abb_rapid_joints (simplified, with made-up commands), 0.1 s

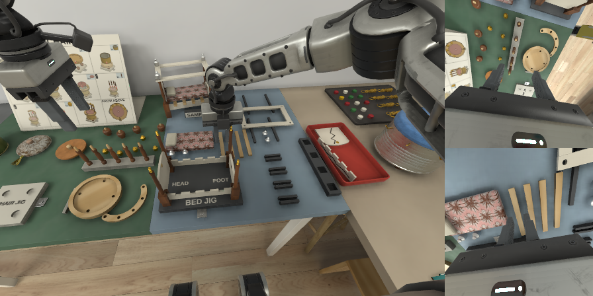R joints 101 8 -126 70 -65 62 53, 515 -52 36, 0 0 -100, -1 -100 0, 22. L joints 111 54 -101 98 -77 94 -47, 451 266 207, 0 0 -100, -100 1 0, 59. Torso joints 373. Base. Head -6 49. Camera 118 -9 443, 66 -7 -75, -11 -99 0
T_ROB_R: MoveAbsJ [101.0,7.9,-126.4,70.4,-65.4,62.3,53.3], v10, fine, tool0;
T_ROB_R: g_MoveTo 21.7;
T_ROB_L: MoveAbsJ [111.0,53.7,-101.2,98.3,-77.0,94.1,-46.6], v10, fine, tool0;
T_ROB_L: g_MoveTo 58.7;
Set_torso [372.8];
Set_base [0.0,0.0,0.0];
Set_head [-6.4,48.7];

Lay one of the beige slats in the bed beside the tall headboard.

T_ROB_R: MoveAbsJ [101.0,7.9,-126.4,70.4,-65.5,62.3,53.4], v10, fine, tool0;
Set_base [0.0,0.1,0.0];
